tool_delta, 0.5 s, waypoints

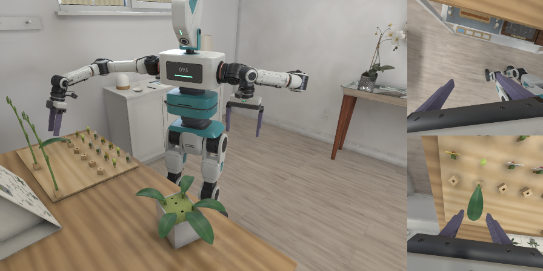R -766 584 1237, -22 95 -22, 72 0 -70, 66. L 188 496 1090, 0 100 0, -93 0 38, 128. Base. Camera 713, 1 43 90, 100 -2 0

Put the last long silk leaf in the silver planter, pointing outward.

R503500558500501502500 L500500500 B500500500
